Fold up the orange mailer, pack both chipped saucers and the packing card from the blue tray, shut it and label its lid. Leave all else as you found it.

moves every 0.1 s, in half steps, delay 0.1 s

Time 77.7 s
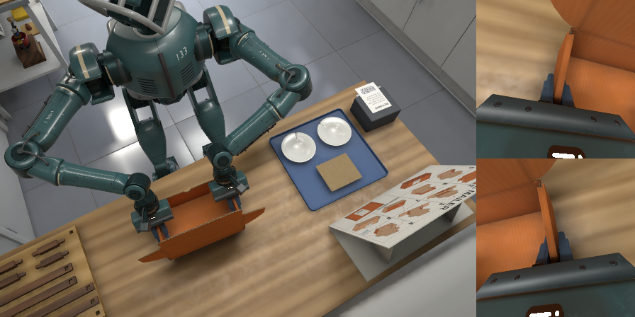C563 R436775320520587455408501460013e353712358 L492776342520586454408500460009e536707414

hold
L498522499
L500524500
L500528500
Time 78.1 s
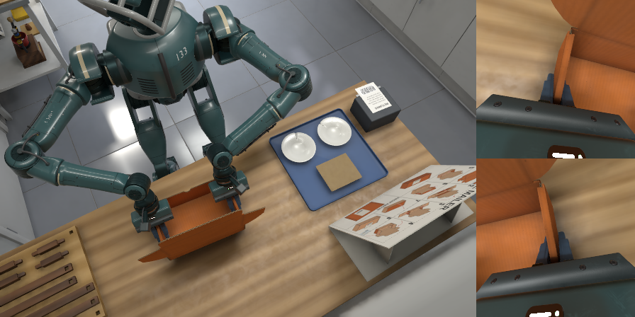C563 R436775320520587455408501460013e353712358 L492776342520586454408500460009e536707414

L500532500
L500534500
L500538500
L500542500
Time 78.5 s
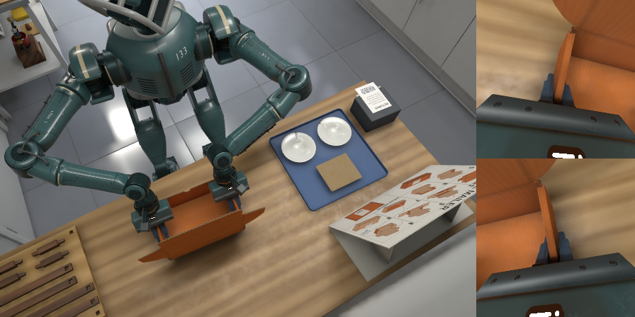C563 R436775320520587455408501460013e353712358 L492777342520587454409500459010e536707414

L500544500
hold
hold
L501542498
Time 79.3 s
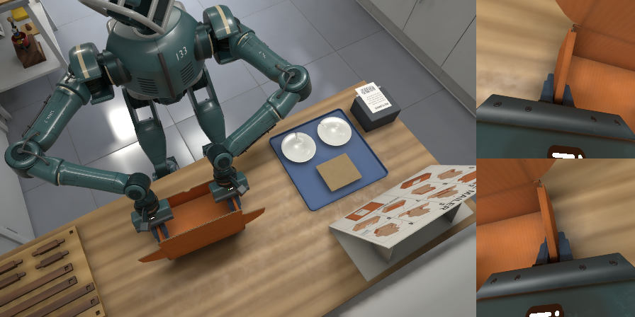C563 R436775320520587455408500461013e354712358 L492778342520587455409500459009e536708414

L501546498
hold
L504544498
hold
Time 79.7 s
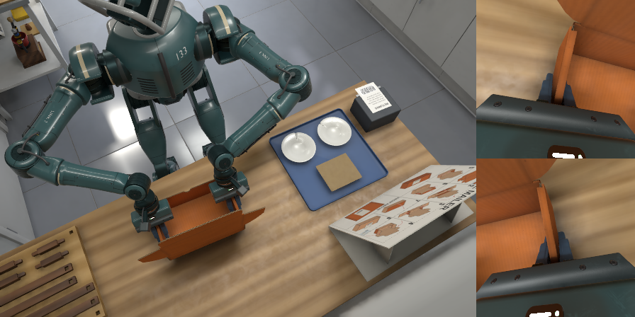C563 R436775320520587455408500461013e354712358 L492778342518588456408498460013e536708414

L504540498
L504526498
L505514496
L505512496
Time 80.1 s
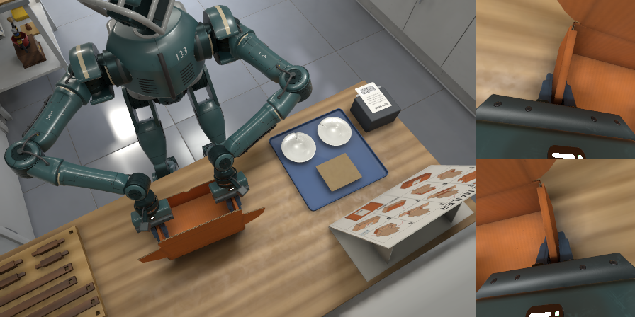C563 R436775320520587455408501461013e353712358 L492778342518588457408499460013e536708414

hold
L504514498496500495500
hold
R495514497498500499537
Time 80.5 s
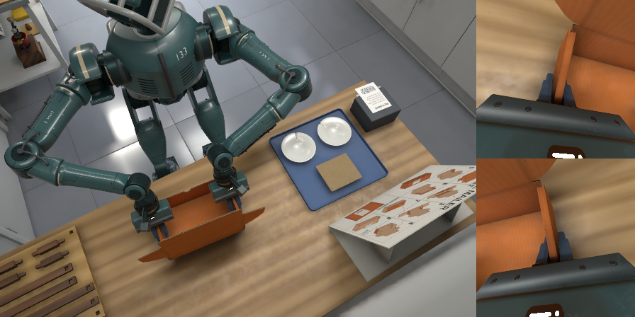C563 R436775320520587455408501461013e353712358 L492778342519587455409500460013e536708414

R495504497
R494486499 L501516498
R494446503
R493410508498502499500
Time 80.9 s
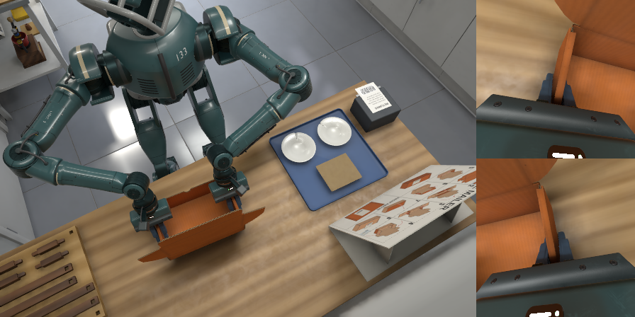C563 R436773320520587455408501461013e353712358 L492778342519587455408500460013e536708414

R489402507506508494500
R485412505514518487500
R483428502524530479500e479476513
R480440498533542475500e479480513
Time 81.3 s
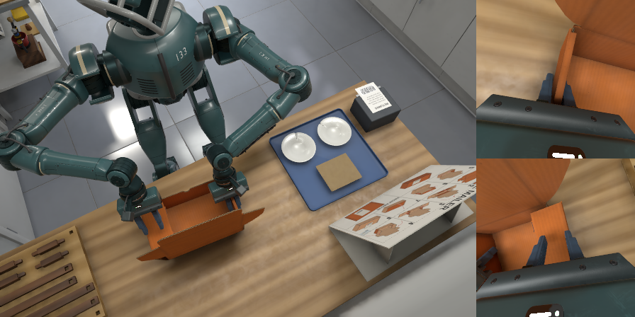C563 R432750322523589460404514474045e347703362 L492778342519587455408500460014e536708414

R479446497538546473500
R480444495538548473500
R483444490538548478500
R487444483540548479500
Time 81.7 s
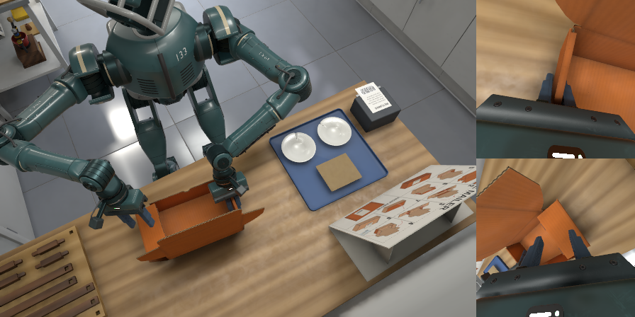C563 R428739321529592475406533511050e344701363 L492778342519587455408500460014e536708414

R494448474540548479500
R501448462539548481500
R510446446539550481500
R516446435539550481500
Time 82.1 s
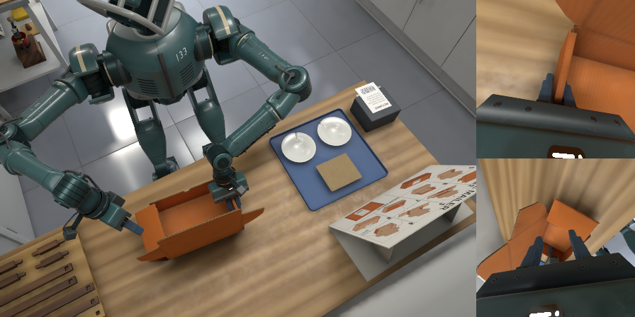C563 R427726315539592492424537554050e347699362 L492778342519587455409500460014e536708414

R519450435538546482500
R520452436536544486500
R537464452531536490500
R559480474523524492500
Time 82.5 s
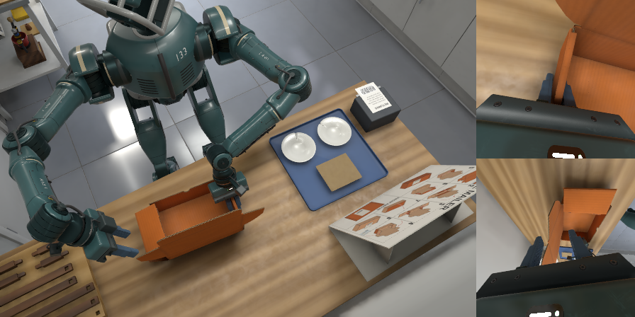C563 R431715301549587504452524585050e364695358 L492778342520587455409500460014e536708414

R581498500512514495500
R595512519
R598518530
R593518535
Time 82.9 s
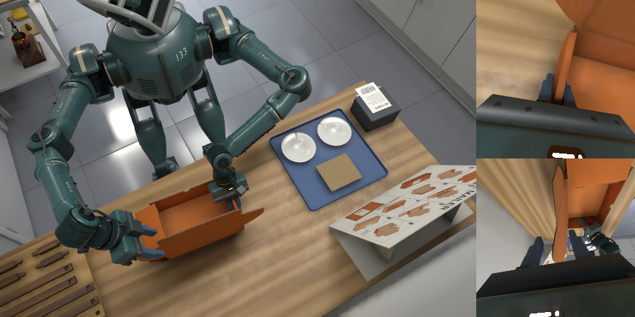C563 R450714303552585507460517590050e380693357 L492778342520587455409500460014e536708414

R562514524
R529508510
R509504500
hold
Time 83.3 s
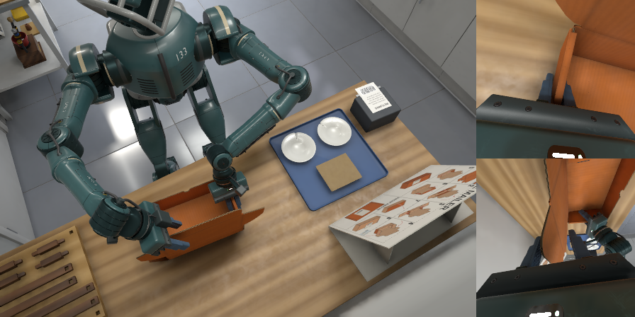C563 R461717308552585506460518590050e385694357 L492778342520587455409500460014e536708414

hold
R499500497
R491494495e494488503
R458476485e482482504
R421460473
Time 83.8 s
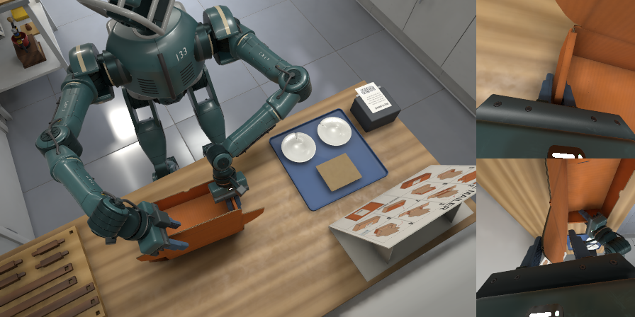C563 R459715307552585506460518590050e385693357 L492778342519587455409500460014e536708414

R408464475496494502500
R416482487491484504500
R428512505483468509500
R436542523475452511500
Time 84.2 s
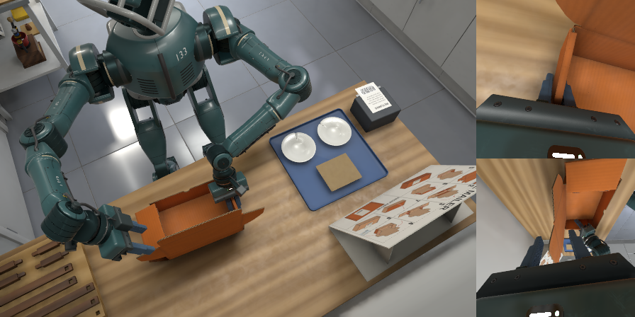C563 R440709303550586506453522585050e377690358 L492778342519587455409500460014e536708414

R439556530474444513500
R441554531475442511500
R446554529477442512500
R450556522479442513500
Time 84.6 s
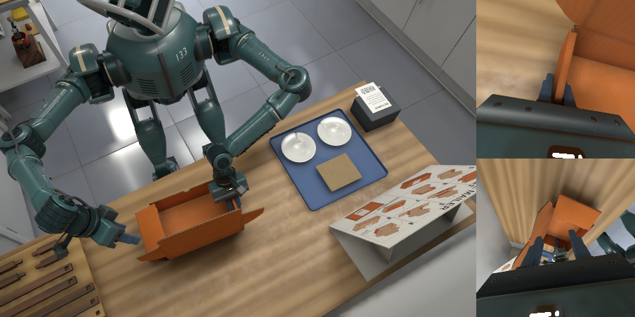C563 R426720310540592506420531552050e360695359 L492778342519587455409500460014e536708414

R457556515481440512500
R464556511484440512500
R468554507484440512500e482514504
R470554504486440513500e486512504
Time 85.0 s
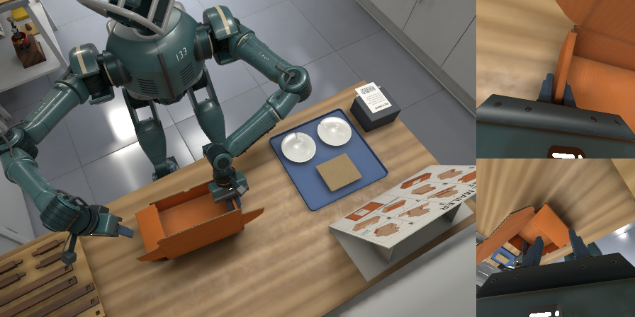C563 R417733314528596507404527507050e351701360 L492778342519587455409500460014e536708414

R471554502487438511500e491518500
R474558501491442508500e487522502
R493566505499466493500e482530504
R514574508509490475500
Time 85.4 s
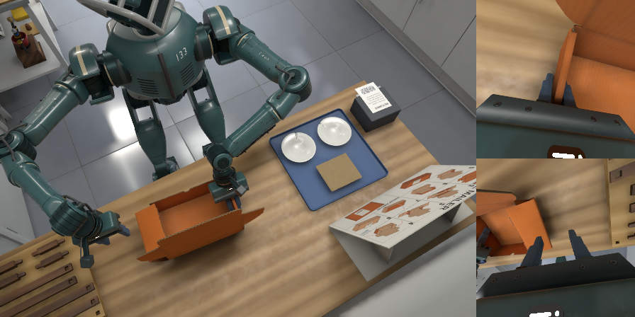C563 R411745314519598508409520463050e348705361 L492778342519587455409500460014e536708414

R521576507513498468500
R528570511512500470500
R545548519509502480500
R562520524
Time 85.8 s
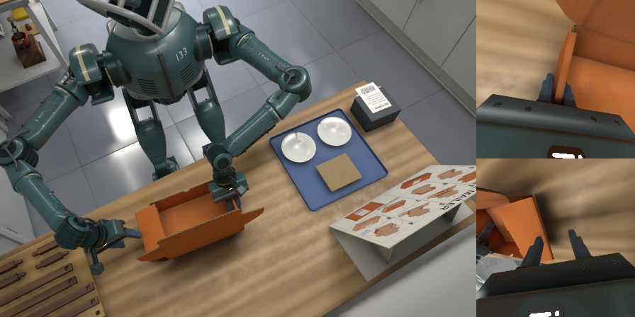C563 R417761317539591517416542465050e344715362 L492778342520587455409500460014e536708414

R571502529499500502500
R569496528496500507500
R561502523492500509500e535486488
R547508515487502511500e526480492
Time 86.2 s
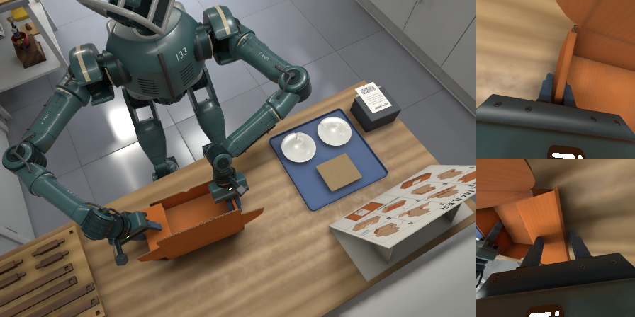C563 R433762323536592514415539464050e352715359 L492778342520587455409500459014e535708413

R529512505479504513500e514484496
R515516497472506512500
R508518493468506512500
R504524489466506511500
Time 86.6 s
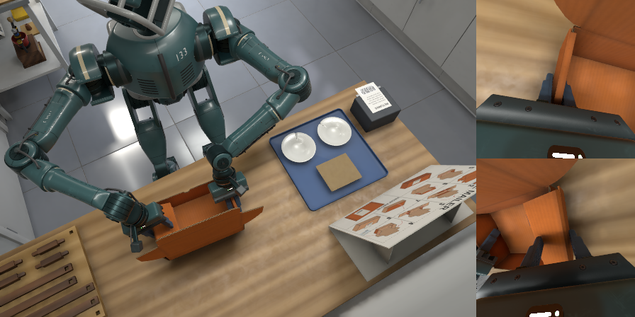C563 R437763324529596498411526461051e354712358 L492778342520587455409500459013e535708414

R502530485466506511500
R497536480466506508500
R499532481464506507500
R500524484465504505500
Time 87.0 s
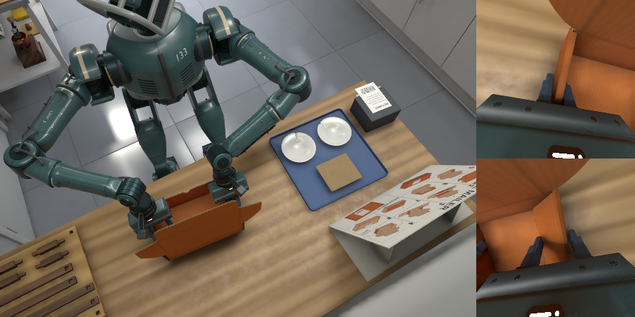C563 R438769322523593472409510460051e354712358 L492778342520587455409500459014e535708414

R503512490478502502500
hold
hold
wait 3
R498502499
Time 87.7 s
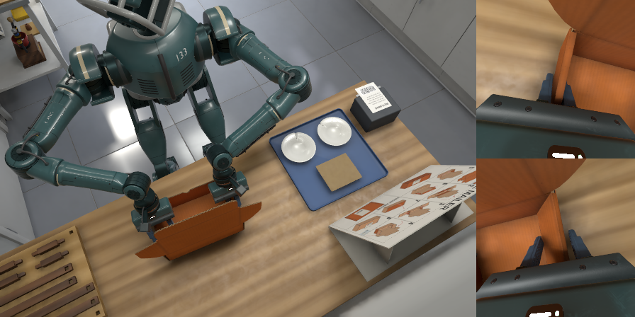C563 R438771320521589459408504461050e354712358 L492778342520587455409500459014e536708414

hold
hold
hold
R497504498496500502460
R494506494494500503460
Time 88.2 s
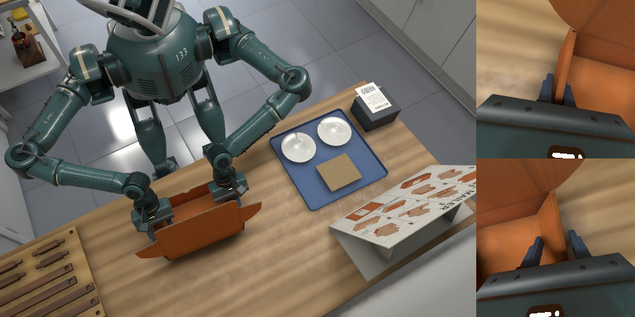C563 R438771320521589459408504461050e354712358 L492778342520587455409500459014e536708414

R492508493492500502462
R492508493493500501500
R496510495
R499510497
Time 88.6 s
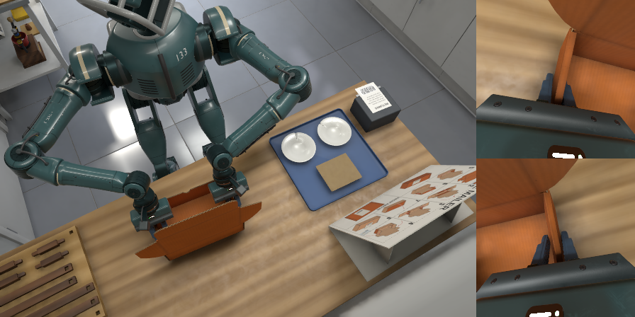C563 R436772319520587454408500461019e353713358 L492778342520587455409500459014e536708414

R503512499
R503516499500498500497
R502520501
R503524502
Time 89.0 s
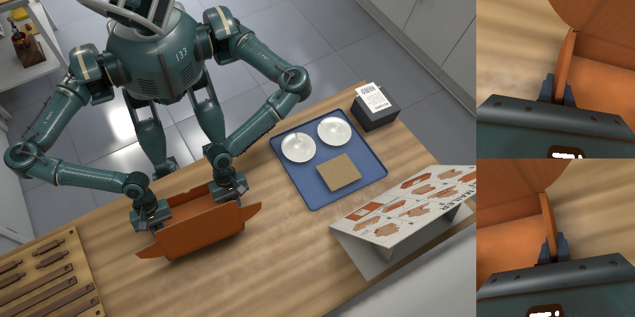C563 R436773319520586453408500461009e352713358 L492778342520587455409500459013e536708414

R503528502
R503528502
R503524502503498502500
hold
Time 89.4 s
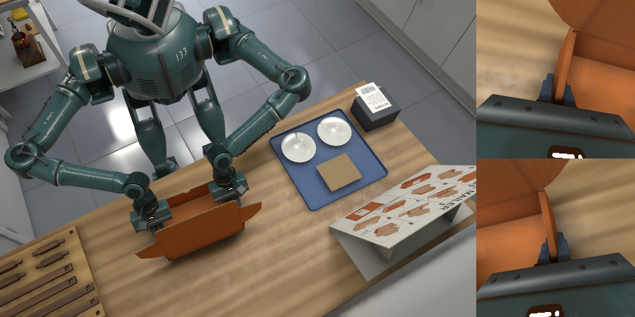C563 R436774319520586452408500461009e353714358 L492778342520587455409500459014e536708414

hold
R501524503
R499526502
R499530502
R499532502
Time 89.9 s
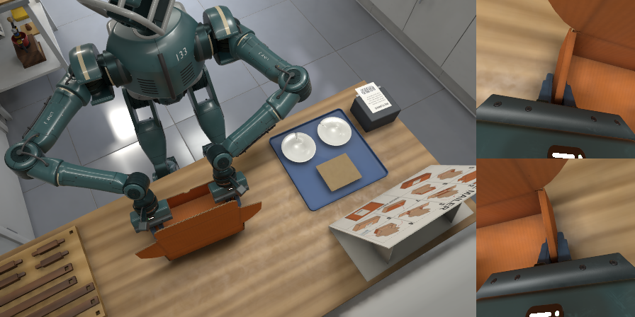C563 R436774319520586452408500461009e352714358 L492778342520587455409500459014e535708414

R499534502
R499538502
R499540502
R499542502
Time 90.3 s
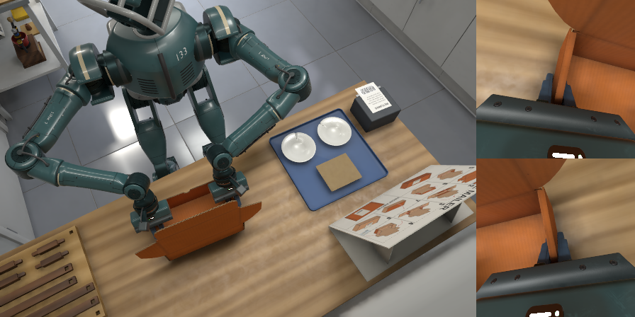C563 R436775319520586452408500461009e353715358 L492778342520587455409500459014e535708413

R499542502
R499540502502498501506
hold
hold
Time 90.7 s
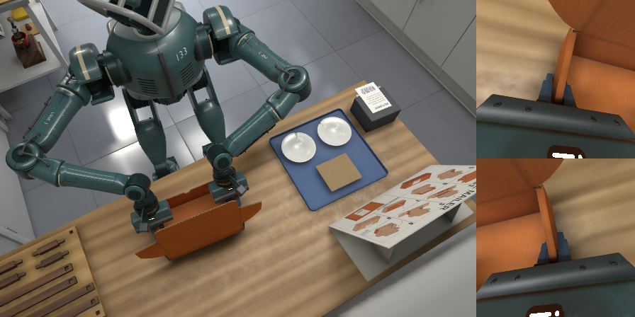C563 R436776319520586454408500461010e353715358 L492778342520587455409500459014e535708413

hold
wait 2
R498542499500498500510
R498546499500498500504
R498546499
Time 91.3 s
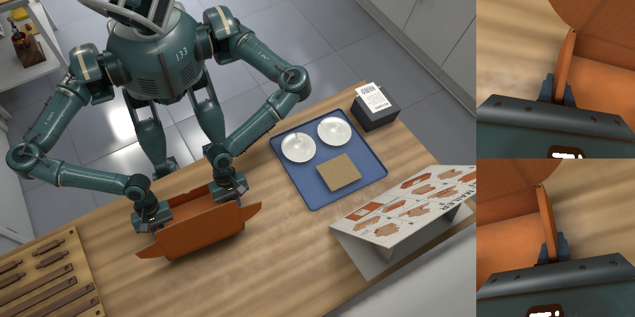C563 R436776319520587455408501461014e353715358 L492777342520587455409500459014e535708413

hold
hold
R498540496
R498528496493500501500
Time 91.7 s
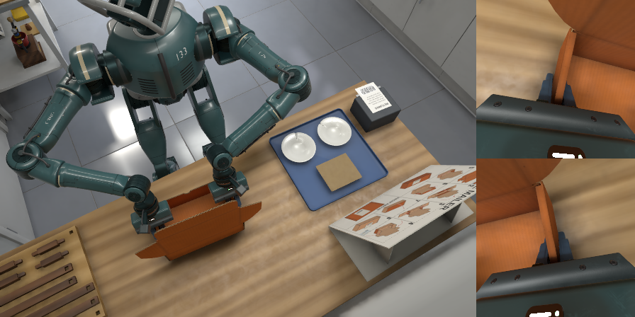C563 R436776319520588457408501461013e353715358 L492777342520587455409500459014e535708413

R499514495
R500512496
hold
R499514497
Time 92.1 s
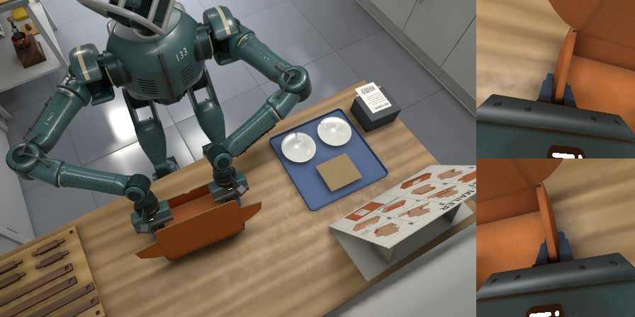C563 R436776319519587455408500461013e353715358 L492778342520587455409500459014e536708414

hold
R499514497498500499537
R499504497 L503522499
R498486499 L503530499
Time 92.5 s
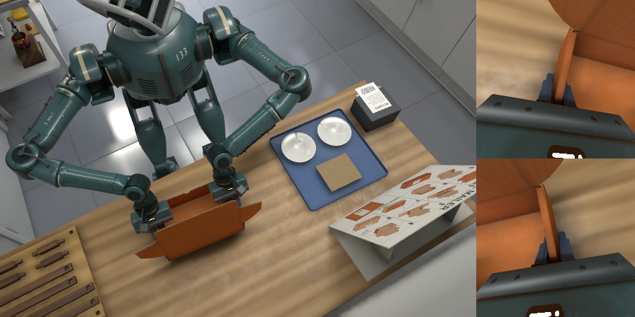C563 R436776319520587455408500461020e353715358 L492778342520587455409500459014e536708414

R498444503e493466505 L503538499
R497406510498502499500e486454508 L504542500e495514493
R492402509506510494500e482458511 L507544499
R488414505515520486500 L507542499
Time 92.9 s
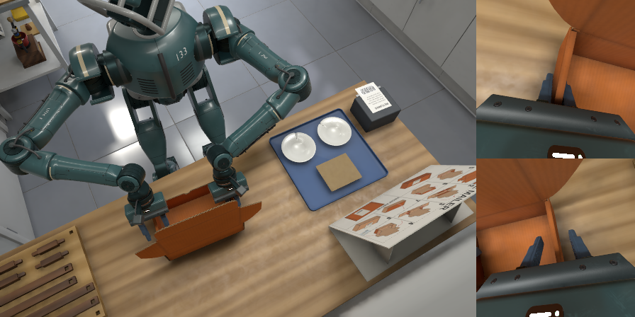C563 R435761321520587454407501462050e351709359 L491778342519588456409499460013e535708414

R482430499526532478500 L507534499
R480438495534542473500 L507526499
R478444494538548473500 L506518497
R479444493540550474500 L506512497
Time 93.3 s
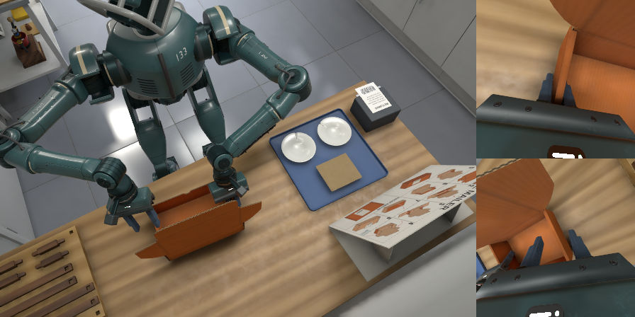C563 R430745322525591467403523491050e346704362 L492778342519588457408499460013e535708414

R481444489542550475500
R483444486542550478500
R491446479542550483500
R499448469544550484500
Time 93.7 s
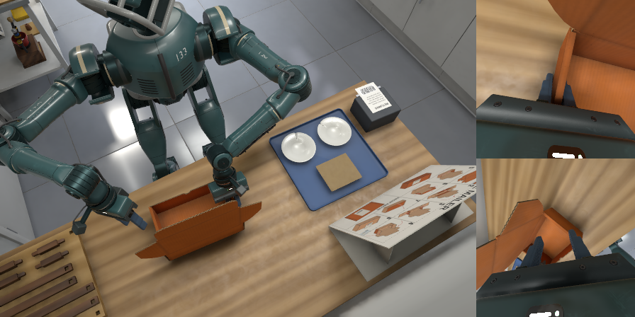C563 R426730319534593488417536543050e346701363 L492778342520587455408500460013e535707414

R504450461545548486500
R507450456545548489500
R511452456543546492500
R513456457542542494500
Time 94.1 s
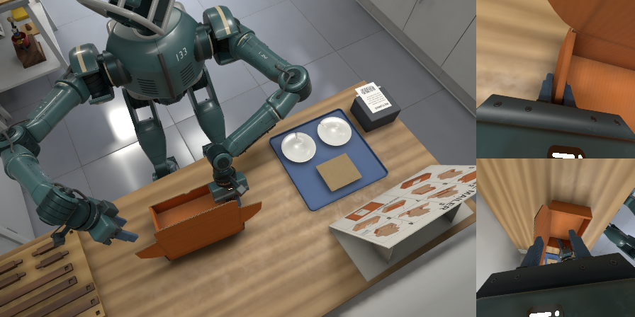C563 R427720311541591505439523575050e355698360 L492778342520587455409500460013e535707414

R530464464537536496500
R551478476528528500500
R575496497515516502500
R596512518504506500500
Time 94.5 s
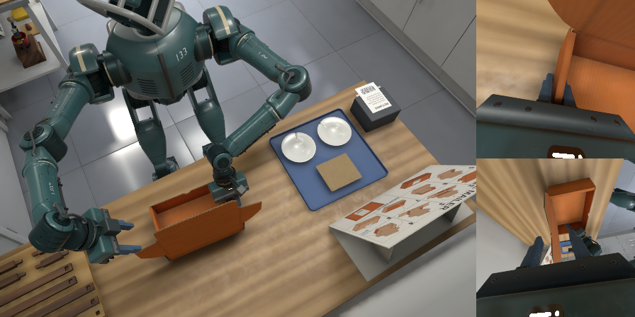C563 R435713305546587518459503591050e376693357 L492778342520587455409500460013e535707414

R601520530
R595520536
R566514526
R531508511
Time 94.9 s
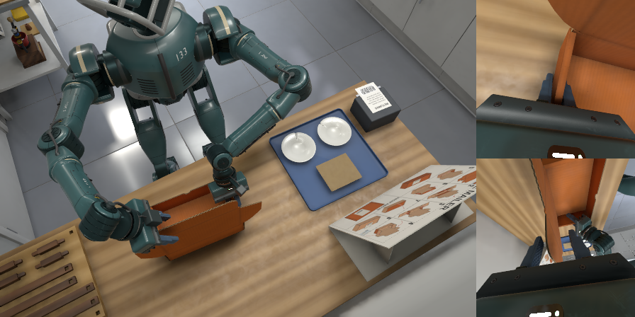C563 R456716313546587519460502592050e386694357 L492778342520587455409500460013e535707414

R509504500
hold
hold
hold
R499502497500500500460 L503514499498500499494
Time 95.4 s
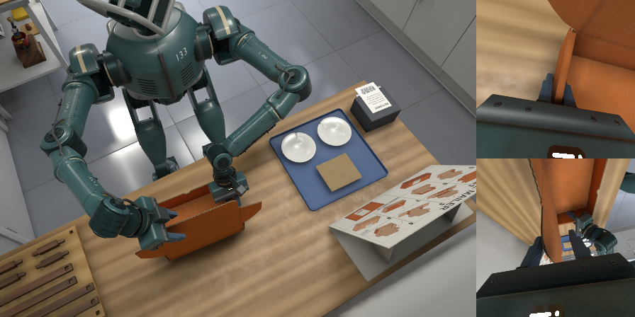C563 R458716313546587518460502592050e387694357 L492778342520587455409500460013e535707414

R499502497500500500460
R501502498500500500460
R501502498500500500462
hold
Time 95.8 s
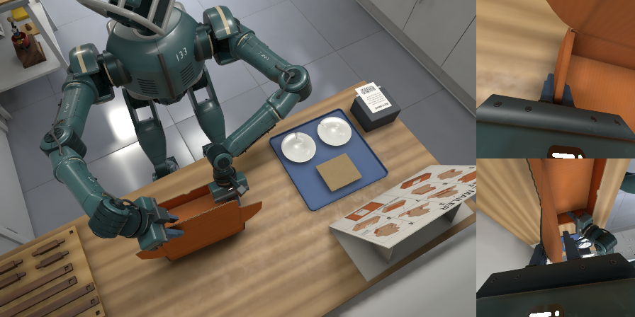C563 R458716313546587518460502592025e387694357 L492778342519587455408500460009e536707414

L503514499497500498497
hold
hold
hold
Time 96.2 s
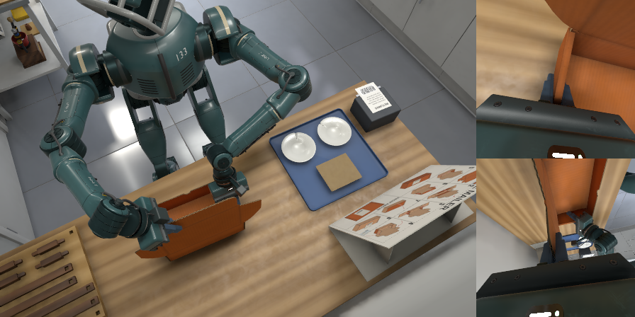C563 R458717313547587518460502592003e387694357 L492778342519587455408500460009e536707414

R500504500487500495500e458496497
R499504502470500488500 L503510499
R497506505463500484500 L503508499
R497508505456498480500 L501504498
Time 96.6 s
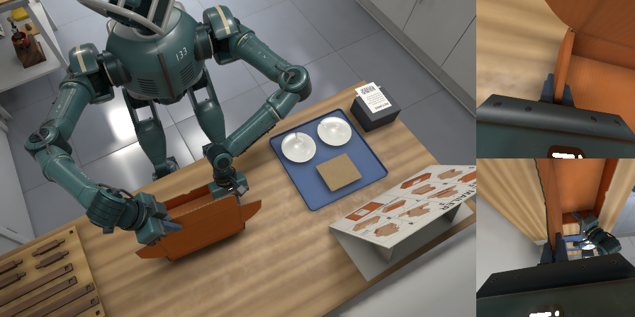C563 R457716314552585505461518590002e378694357 L492778342519587455408500460009e535707414

R497510505447498477500 L500502500
R499512506441498474500 L503500499
R501512505441498474500 L504500500
R507514499441500474500 L507500499
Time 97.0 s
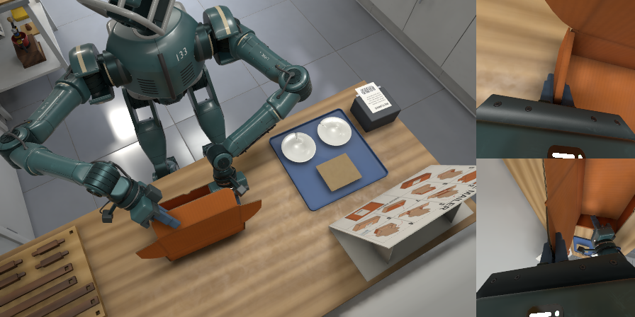C563 R457717316567567469470564571002e353699360 L492778342519587455409500460009e536707414

R514516492441500474500 L512500500
R526520474445498476500 L516500500497502498500
R538524453450498479500 L516500500
R544532442452498480500e529588482 L519500499e506500506
